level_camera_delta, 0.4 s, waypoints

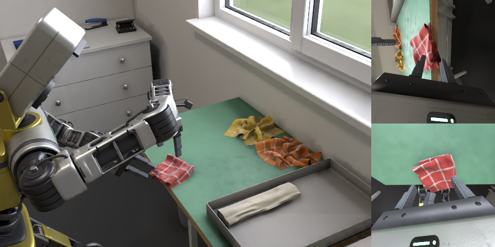R -94 789 1200, 4 100 -5, 64 -6 -76, 86. L -167 855 1169, 81 58 3, -58 81 -2, 37. Base. Camera 875, -3 50 86, 100 5 0

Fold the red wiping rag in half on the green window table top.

R500500500500500500500 L501497500500500509503 B501500500
